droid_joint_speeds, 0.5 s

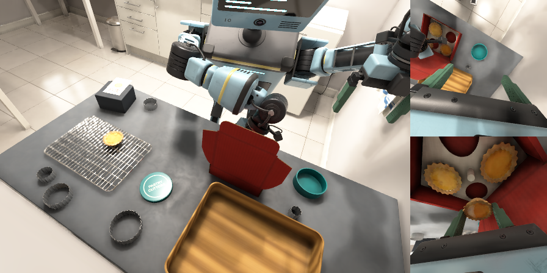R joints 144 -6 -102 71 91 -101 133, 563 23 83, 23 -38 -90, 86 50 1, 59. L joints 169 37 -100 70 -63 116 -144, 539 293 329, 0 0 -100, 0 100 0, 110. Torso joints 247. Base. Camera 981 3 628, -65 -12 -75, -24 97 6

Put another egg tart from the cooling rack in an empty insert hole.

[-0.16, 0.01, -0.07, 0.05, -0.11, 0.10, 0.08, 0.47, 0.00, 0.00, 0.00, 0.00, 0.00, 0.00, 0.00, 0.00, 0.000, 0.000, 0.000, 0.000]
